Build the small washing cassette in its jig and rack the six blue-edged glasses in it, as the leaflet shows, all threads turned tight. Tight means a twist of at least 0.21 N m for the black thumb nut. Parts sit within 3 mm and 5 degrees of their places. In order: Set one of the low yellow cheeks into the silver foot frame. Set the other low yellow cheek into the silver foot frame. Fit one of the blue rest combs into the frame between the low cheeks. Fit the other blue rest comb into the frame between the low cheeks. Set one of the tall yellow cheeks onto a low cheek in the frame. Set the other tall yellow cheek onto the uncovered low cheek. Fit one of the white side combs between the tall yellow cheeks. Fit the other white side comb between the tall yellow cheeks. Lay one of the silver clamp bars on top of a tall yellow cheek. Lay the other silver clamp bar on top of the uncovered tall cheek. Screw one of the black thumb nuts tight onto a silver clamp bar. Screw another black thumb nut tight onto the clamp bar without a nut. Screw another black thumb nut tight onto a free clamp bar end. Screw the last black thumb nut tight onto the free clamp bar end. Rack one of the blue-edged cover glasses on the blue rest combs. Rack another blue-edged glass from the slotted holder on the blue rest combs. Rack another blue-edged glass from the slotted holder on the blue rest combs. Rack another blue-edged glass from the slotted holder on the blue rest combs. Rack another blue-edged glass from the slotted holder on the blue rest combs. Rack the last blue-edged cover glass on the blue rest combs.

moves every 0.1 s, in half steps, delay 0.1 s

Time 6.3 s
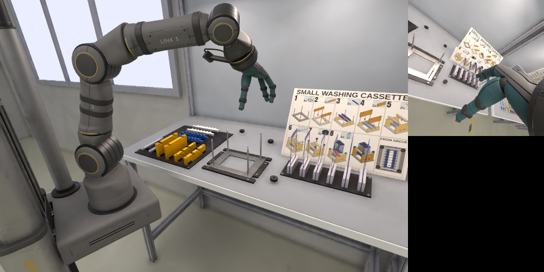C523 R530541396500600500583500556081t513490603i518589604m503590605e434508393

hold
R493508512500504500500t500506501i500494501m500494500
R480520531500512500500t500511501i500489501m500488500
R461540560500522500500t500511501i500487501m500488500
R440560590500534500500t500512500i500489500m500488500
R424576611500542500500t500511500i500489500m500488500
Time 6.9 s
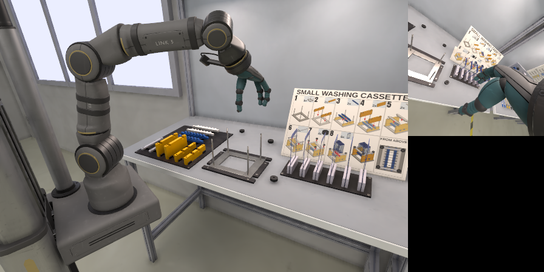C523 R527545401500600500586500551064t513501605i518577606m503578605e430507394

R414586624500546500500t500512500i500490500m500488500
R410590629500548500500t500512500i500489500m500489500
R409592631500548500500t500510499i500495499m500497499
R409592631500550500500t500499500i500498500m500498500
R411592632500550500500t500502500i500498500m500497500e445512546
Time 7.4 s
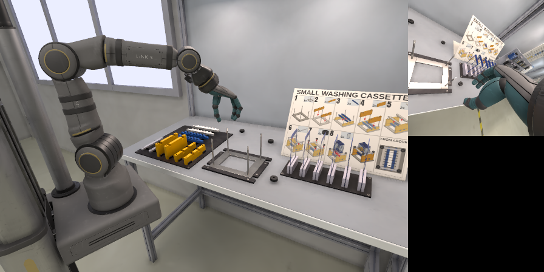C523 R510561425500600500598500522034t513517604i518563605m503564605e411506400

R412592630500552500500t501510499i500492499m500496500
R412592630500552500500t502524494i500484496m500492498
R411594632500550500500t500502500i500498500m500499500e491516566
R411592632502550501500t499492501i500506501e497520577
R410592634503550499500m500503501e491534598
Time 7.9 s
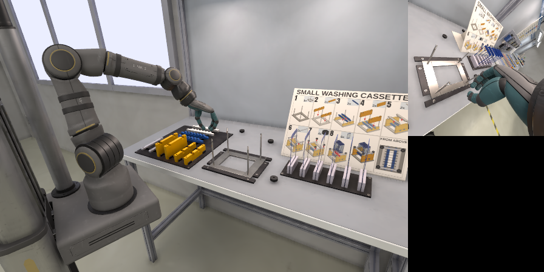C523 R493579450500600499599500489016t513528603i518554604m503559604e403509409

R410592635503550499500e478552617
R409594633502550501500
R409598631501550503500
R417596617500544504500
R430592598500538504500
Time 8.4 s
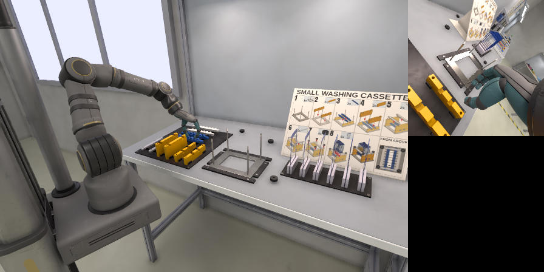C523 R476595475501600500590499456030t512518604i518561605m503561605e399519431

R449578568501526503500
R471560538
R487538516
R496522505
hold
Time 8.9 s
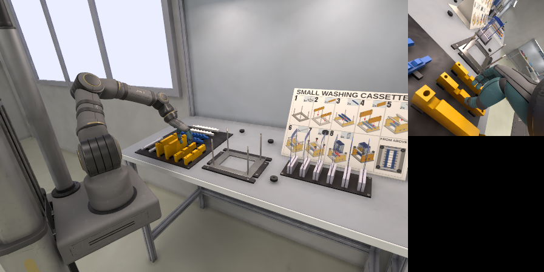C523 R468608486500600500583499444030t512518604i518561605m503561605e396532444

R502506501
R503502499
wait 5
R503498499
hold
hold
R502518496
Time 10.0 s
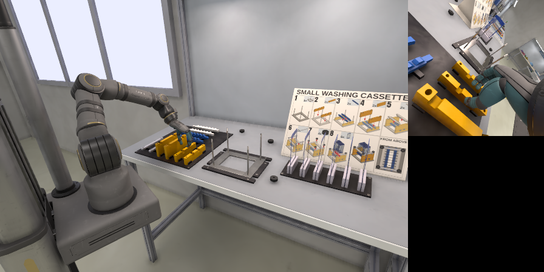C523 R468609486500600500583500444030t512518604i518561605m503561605e396532445

R502534494
R502544494e505514513
R503540497
R503528497
R501516498
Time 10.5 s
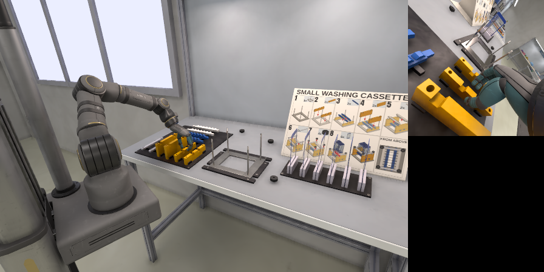C523 R469615486500600500583500444030t512518604i518561605m503561605e397534447

hold
hold
hold
Rt501506500i500494500m500494500
Rt502515501i500491501m500489501
Rm500489500
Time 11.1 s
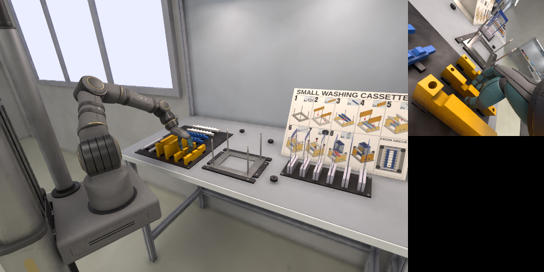C523 R468617486500600500583500444028t512519604i518559605m503560605e397535447

Rt501510500i500493500
Rt500510498m500496499
Rt500513496i500496499m500494498
Rt500516495i500494498m500493497
Rt500516494i500492497m500491496
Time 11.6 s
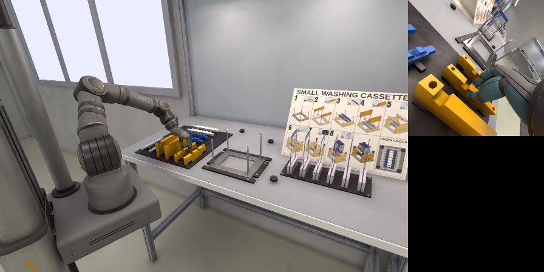C523 R468617486500600500583500444010t513529606i518551606m503551606e397535447

Rt500517494i499490497m501489495
Rt499518493i499488496m501487494
Rt499520492i499487495m501487493
hold
hold
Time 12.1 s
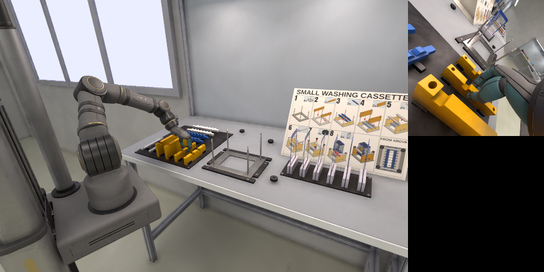C523 R468617486500600500583500444009t513528606i518550606m503549605e397535447

R502482501
R503464499
R503446499
R503440499
R500446500
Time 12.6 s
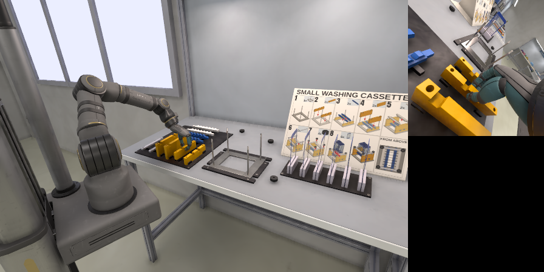C523 R469613486500600500583500444009t512528606i518549605m503549605e397533446

R500458500
R501474498
hold
hold
hold
